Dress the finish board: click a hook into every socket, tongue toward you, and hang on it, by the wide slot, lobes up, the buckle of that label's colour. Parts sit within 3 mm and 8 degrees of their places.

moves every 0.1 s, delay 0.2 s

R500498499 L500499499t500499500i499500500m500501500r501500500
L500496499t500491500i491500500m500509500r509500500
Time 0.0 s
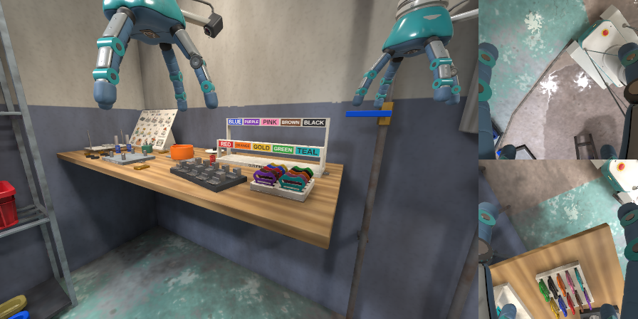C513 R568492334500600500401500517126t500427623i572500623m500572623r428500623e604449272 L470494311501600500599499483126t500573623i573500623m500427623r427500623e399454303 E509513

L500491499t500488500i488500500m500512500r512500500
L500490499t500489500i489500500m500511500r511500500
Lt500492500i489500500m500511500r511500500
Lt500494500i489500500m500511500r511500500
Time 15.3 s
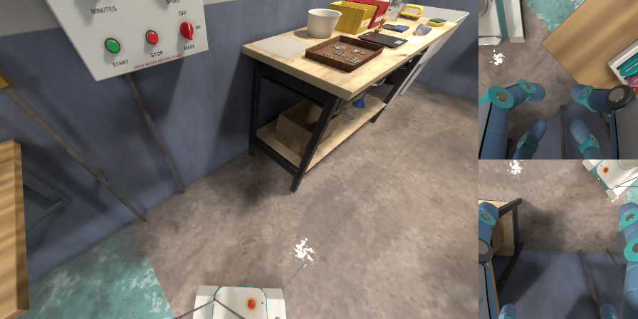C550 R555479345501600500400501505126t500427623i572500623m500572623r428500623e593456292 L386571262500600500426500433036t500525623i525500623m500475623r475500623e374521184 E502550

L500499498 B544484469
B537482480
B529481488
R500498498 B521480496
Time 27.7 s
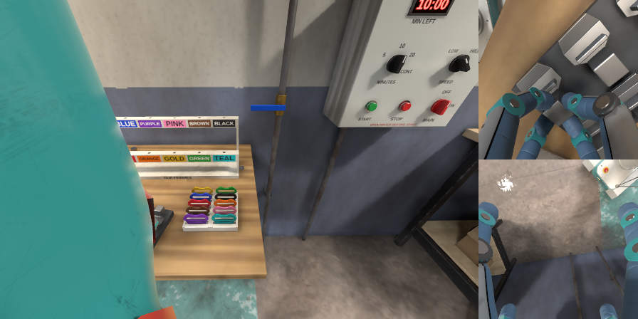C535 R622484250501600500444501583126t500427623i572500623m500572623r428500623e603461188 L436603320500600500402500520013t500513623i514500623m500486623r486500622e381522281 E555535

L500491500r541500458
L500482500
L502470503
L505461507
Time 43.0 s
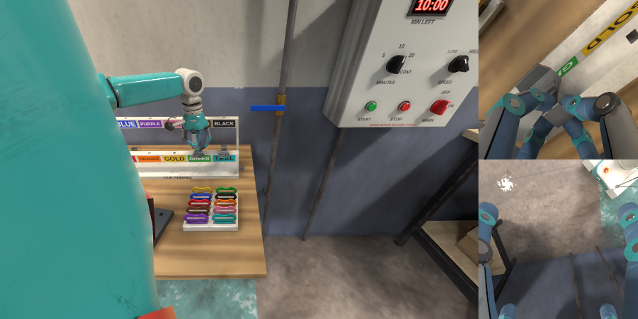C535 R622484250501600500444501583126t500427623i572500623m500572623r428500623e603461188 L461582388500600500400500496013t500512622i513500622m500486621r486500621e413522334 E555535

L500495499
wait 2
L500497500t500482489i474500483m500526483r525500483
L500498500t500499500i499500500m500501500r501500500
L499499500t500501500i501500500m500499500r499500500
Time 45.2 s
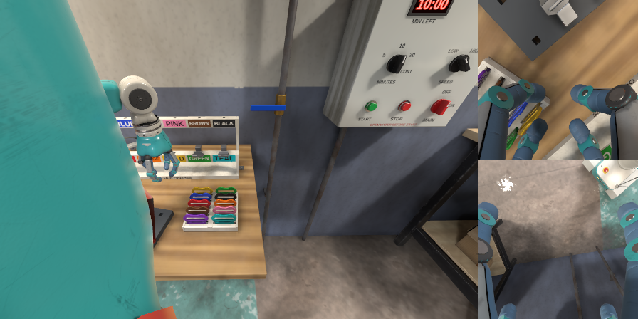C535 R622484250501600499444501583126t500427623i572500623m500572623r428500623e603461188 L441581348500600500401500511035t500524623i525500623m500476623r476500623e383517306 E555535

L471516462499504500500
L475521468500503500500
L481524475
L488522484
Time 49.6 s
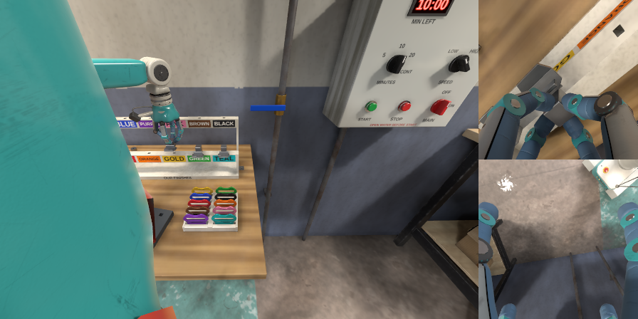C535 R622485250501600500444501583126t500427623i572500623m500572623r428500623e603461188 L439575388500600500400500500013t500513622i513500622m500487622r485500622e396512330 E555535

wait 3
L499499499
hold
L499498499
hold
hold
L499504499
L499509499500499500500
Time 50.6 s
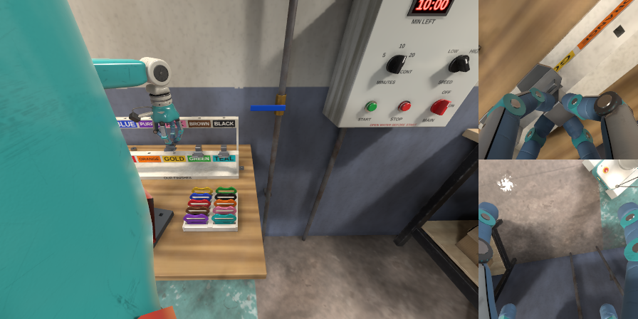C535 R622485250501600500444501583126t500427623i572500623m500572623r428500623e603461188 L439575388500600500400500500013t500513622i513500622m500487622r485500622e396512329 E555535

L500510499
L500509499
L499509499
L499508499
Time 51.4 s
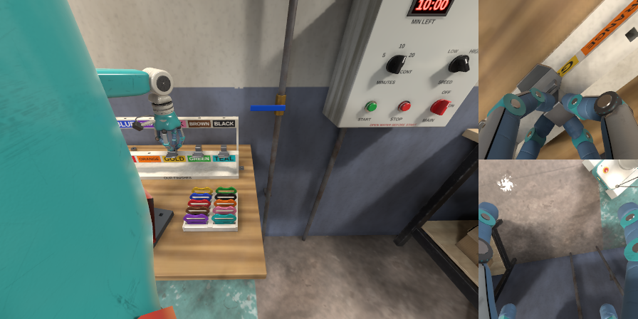C535 R622485250501600500444501583126t500427623i572500623m500572623r428500623e603461188 L439581388500600500400500499013t500513622i513500622m500487622r485500622e398515329 E555535

hold
L499505499
L499508499
L499512499
L499516499
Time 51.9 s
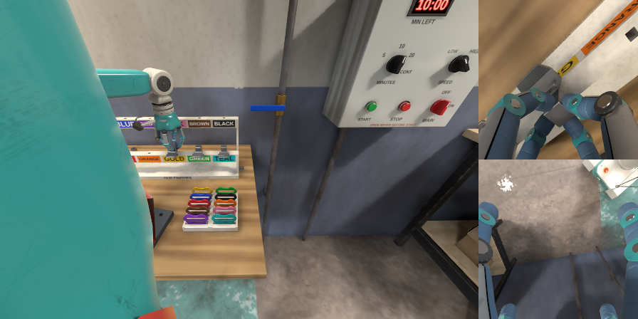C535 R622485250501600500444501583126t500427623i572500623m500572623r428500623e603461188 L439582388500600500400500499013t500513622i513500622m500487622r485500622e398515329 E555535

hold
hold
L499509498
L499503498
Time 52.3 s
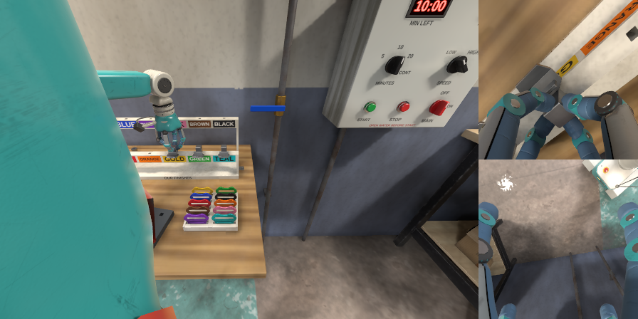C535 R622485250501600500444500583126t500427623i572500623m500572623r428500623e603461189 L439582389500600501400500499013t500513622i512500621m500487621r486500621e398516330 E555535

L499499499
L499496498
L499495498
hold
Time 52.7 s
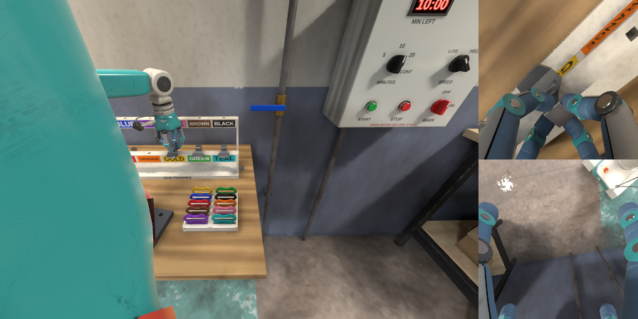C535 R622485250501600500444501583126t500427623i572500623m500572623r428500623e603461187 L439582388500600500400500499013t500513622i513500621m500487621r485500621e398515329 E555535

hold
L499497499t500475482i466500471m500534471r535500472
L499499499t500491495i486500493m500514493r514500493
Lt500501500i501500500m500499500r499500500
L499498499t500502500i501500500m500498500r498500500
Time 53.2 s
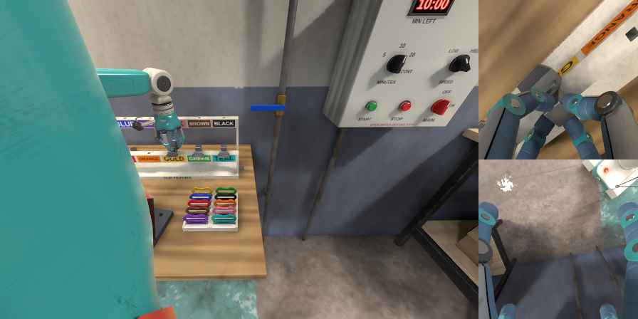C535 R622484250501600499444501583126t500427623i572500623m500572623r428500623e603461187 L439582388500600500400500499013t500513622i513500622m500487622r485500622e398515329 E555535

L499492499t500503500i502500500m500498500r498500500
L499485498t500503499i503500499m500497499r497500499e496498499
L500483492t500507500i509500500m500492500r493500500
L500485483500501500500t500506501r494500501
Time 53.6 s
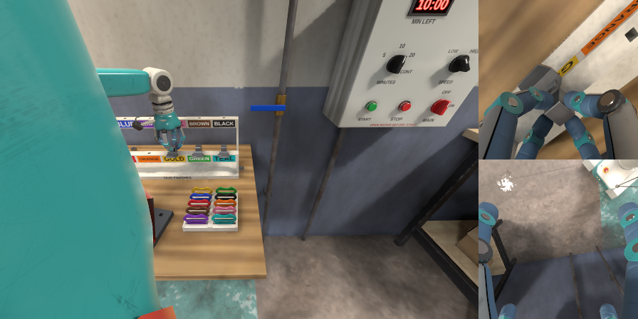C535 R622485250501600500444501583126t500427623i572500623m500572623r428500623e603461187 L439581388500600500400500499019t500516622i515500622m500484623r482500623e397514329 E555535

L499491472500503500500t500505501i507500501m500494501
L497498462500504500500
L492506456500505499500
L488511455500506499500
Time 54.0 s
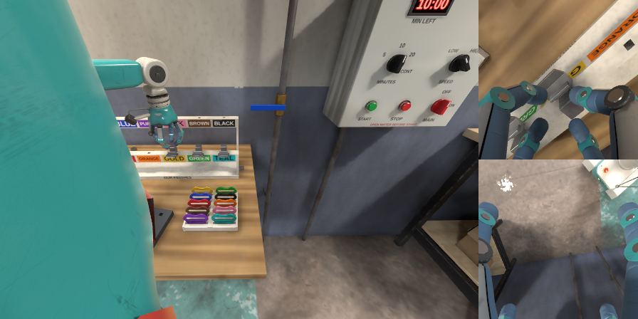C535 R622484250501600499444501583126t500427623i572500623m500572623r428500623e603461188 L439575381500600500400500501033t500523623i523500622m500477623r476500623e392513325 E555535

L485515456500507500500
L483518457499507500500
L483521458499507500500
L484523461500506500500
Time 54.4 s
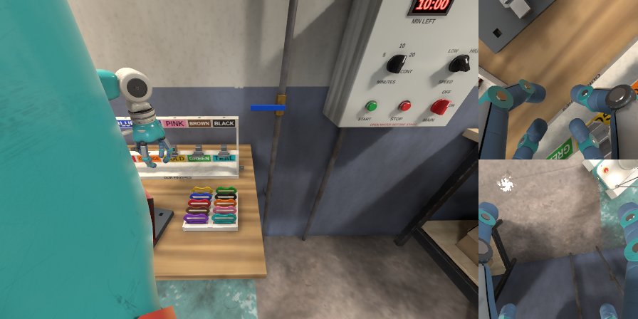C535 R622484250501600500444501583126t500427623i572500623m500572623r428500623e603461188 L434579361500600501400500510035t500524623i524500623m500476623r476500623e382512312 E555535

L487526468500504500500
L490527476500502500500e499509478
L494523485
L497515493
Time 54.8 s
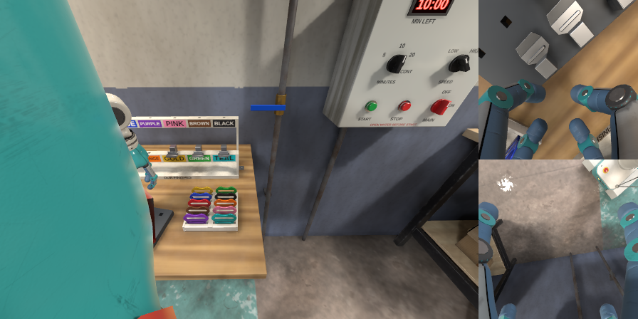C535 R622484250501600500444501583126t500427623i572500623m500572623r428500623e603461188 L427590345500600500402500518035t500524623i524500623m500476623r476500623e376512299 E555535

L498507497
hold
hold
L500499500
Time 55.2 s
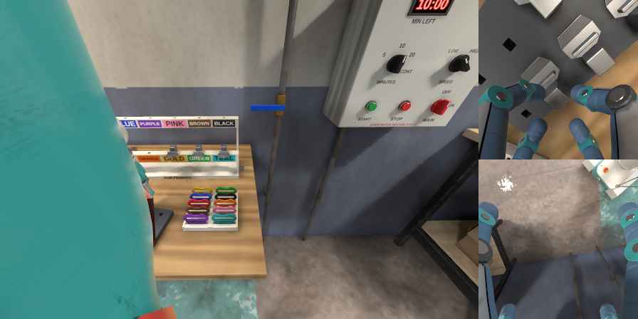C535 R622484250501600500444501583126t500427623i572500623m500572623r428500623e603461188 L425597341500600500402500519035t500524623i524500623m500476623r476500623e377515294 E555535

hold
hold
L500499501
hold
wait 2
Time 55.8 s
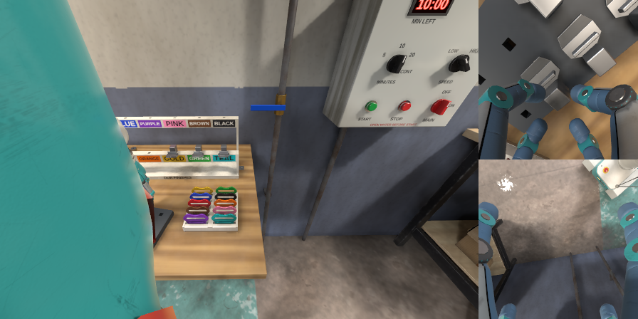C535 R622484250501600500444501583126t500427623i572500623m500572623r428500623e603461188 L425598341500600500402500519035t500524623i524500623m500476623r476500623e377515294 E555535

L500505499500501500500t500496500i496500500m500504500r505500500
L500512499
L500512499t500496500i496500500m500504500r505500500
L500508499t500496500i496500500m500504500r505500500
Lt500496500i496500500m500504500r505500500
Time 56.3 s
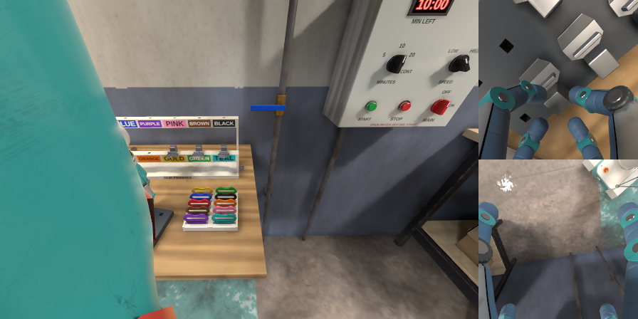C535 R622484250501600500444501583126t500427623i572500623m500572623r428500623e603461188 L426601341500600500402500519030t500521623i522500623m500478623r479500623e378516294 E555535

L500500499t500496500i496500500m500504500r505500500
Lt500496500i496500500m500505500r505500500
Lt500496500i496500500m500505500r506500500
Lt500501500i501500500m500505500r500500499
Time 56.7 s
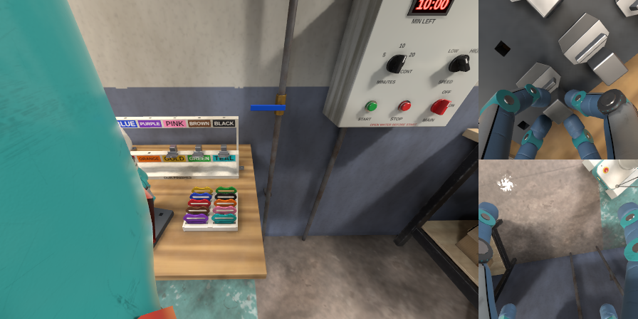C535 R622484250501600500444501583126t500427623i572500623m500572623r428500623e603461188 L426603341500600500402500519022t500517623i518500623m500482623r483500623e379517294 E555535

Lt500493497i489500495m500510495r512500494
Lt500479487i470500480m500528480r530500478
Lt500469475i459500462m500539461r541500460
L500498500t500467471i458500456m500541456r543500454
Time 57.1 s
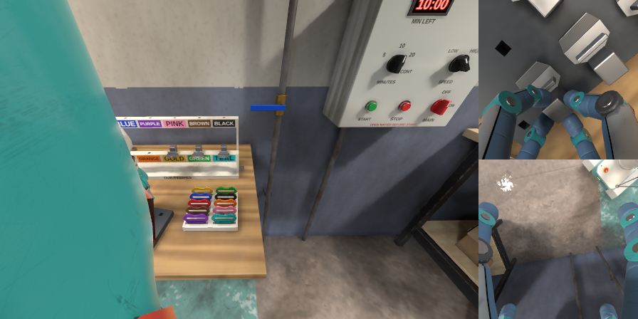C535 R622484250501600500444501583126t500427623i572500623m500572623r428500623e603461188 L426603340500600500402500519017t500516623i517500623m500486624r486500623e379517294 E555535

L500490500t500468473i458500458m500540458r542500456
L500480501
L498468504
L497459510500499500500e490481506
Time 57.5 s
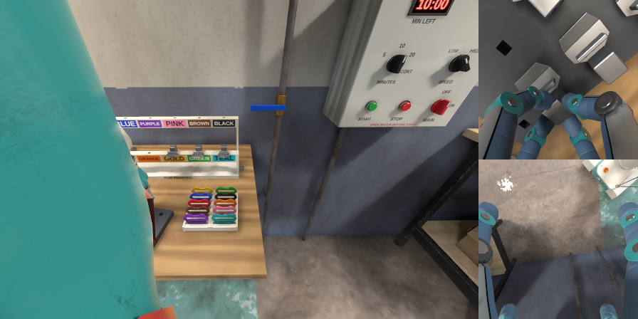C535 R622484250501600500444501583126t500427623i572500623m500572623r428500623e603461188 L426601340500600500402500519013t500513622i515500622m500487622r487500622e378517294 E555535

L494459522500497500500e494483512
L492465535500495500500
L489473545500493500500
L488479549500492500500
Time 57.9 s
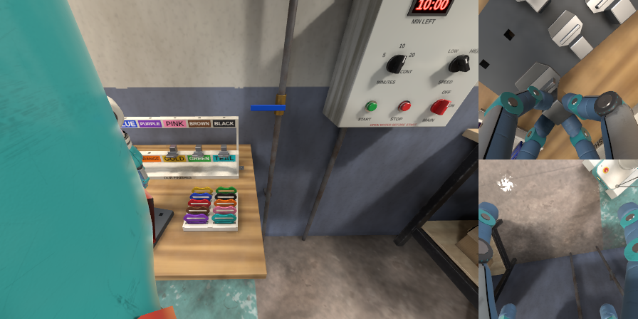C535 R622484250501600500444501583126t500427623i572500623m500572623r428500623e603461188 L424586346500600500402500517013t500513622i515500622m500487622r487500622e375509298 E555535

L488483550500491500500
L489486551500492500500
L491492549500494500500
L492497544501496500500
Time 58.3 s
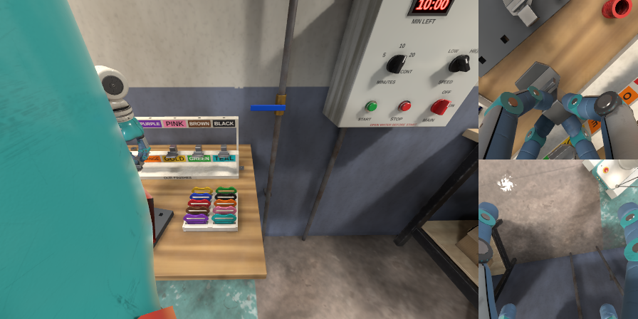C535 R622484250501600500444501583126t500427623i572500623m500572623r428500623e603461188 L420577366500600500400500506013t500513622i515500622m500487622r487500622e377506309 E555535

L494500533
L497500520
L498500509
hold
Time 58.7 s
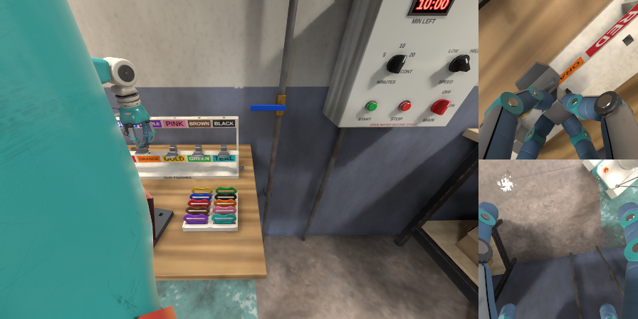C535 R622484250501600500444501583126t500427623i572500623m500572623r428500623e603461187 L417575385500600500400500499013t500513622i515500622m500487622r487500622e385506321 E555535

hold
hold
hold
hold
hold
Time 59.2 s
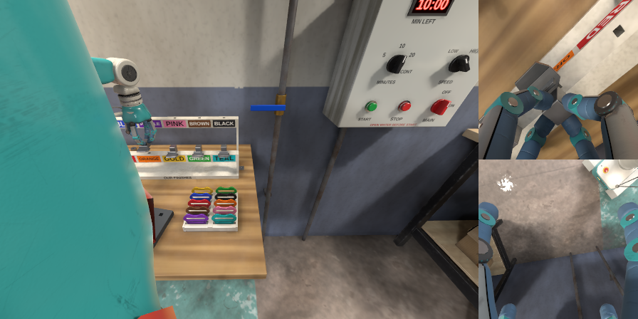C535 R622484250501600500444501583126t500427623i572500623m500572623r428500623e603461188 L416575388500600500400500500013t500513622i515500622m500487622r487500622e386506323 E555535

hold
L500503500500499500500
L500508500500498500500
L500510500
L499509500
L499508499
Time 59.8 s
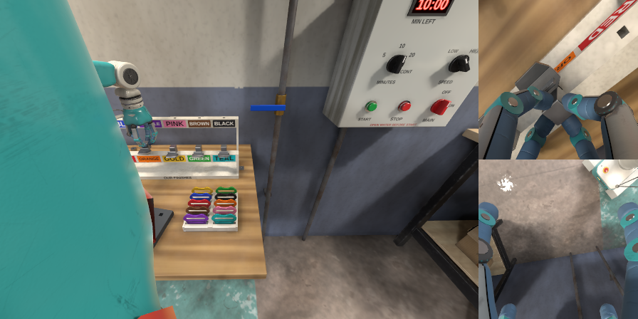C535 R622484250501600500444501583126t500427623i572500623m500572623r428500623e603461188 L416578388500600500400500498013t500513622i515500622m500487622r487500622e387507323 E555535

L499508499
hold
L499501499
hold
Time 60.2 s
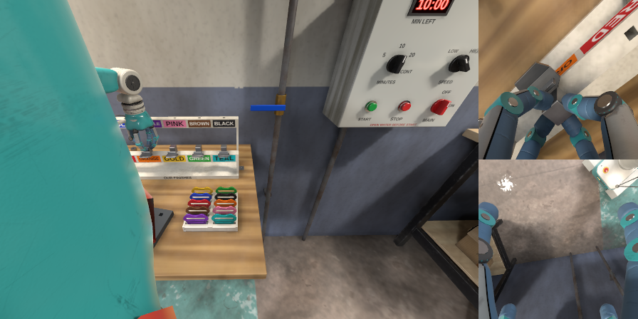C535 R622484250501600500444501583126t500427623i572500623m500572623r428500623e603461188 L416581388500600501400500498013t500513622i515500622m500487622r487500622e388509323 E555535

hold
L499505499
L499509499
L499513499i459501459r542501457
L499517499499500500500m500540458r542500456
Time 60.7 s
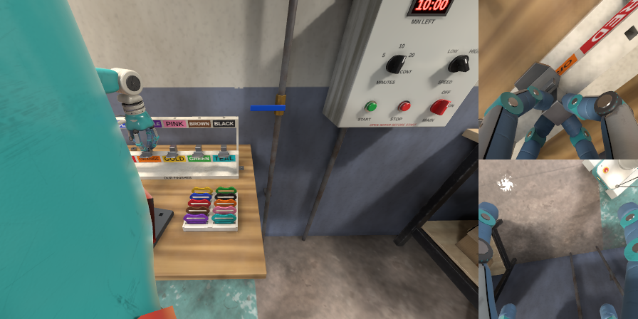C535 R622485250501600500444501583126t500427623i572500623m500572623r428500623e603461188 L416582389500600501400500498013t500513622i515500622m500487622r487500622e388510324 E555535

hold
hold
L499510498
L499504498
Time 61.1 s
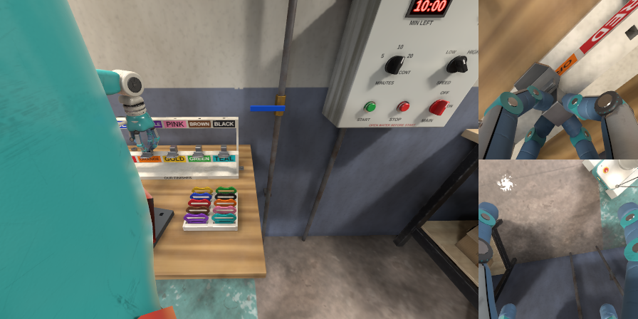C535 R622485250501600500444500583126t500427623i572500623m500572623r428500623e603461189 L416582389500600501400500498013t500513622i515500621m500487621r488500622e389510325 E555535

L499500499
L499497499
L499496498
hold
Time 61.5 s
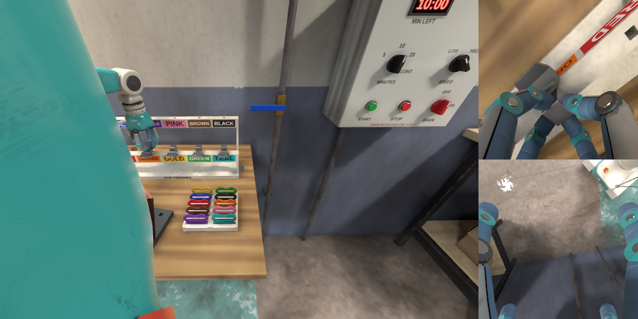C535 R622484250501600500444501583126t500427623i572500623m500572623r428500623e603461187 L416582388500600500400500498013t500513622i515500621m500487621r487500622e388509323 E555535

hold
hold
L499498499t500482489i474500483m500525483r527500482
L499499499t500501500i499500500m500501500r501500500
Lt500501500i501500500m500499500r499500500
